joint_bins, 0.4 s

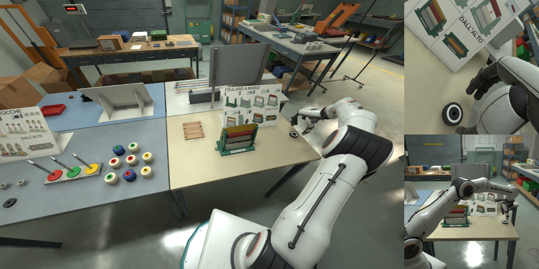R joints 24 50 59 20 54 -91, 825 -228 906, 8 -14 -99, 86 51 0, 70, tips 21 21 176, 34 112 178, 9 112 178, -14 57 93, -30 56 84. Torso joints 477. Base. Camera 18 180 1543, 63 22 -74, 32 -95 0

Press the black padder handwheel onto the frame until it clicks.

128 131 127 130 126 126 130 128 128 128 128 128 128 128 128 128 128 128 128 128 128 128 128 128 128 128
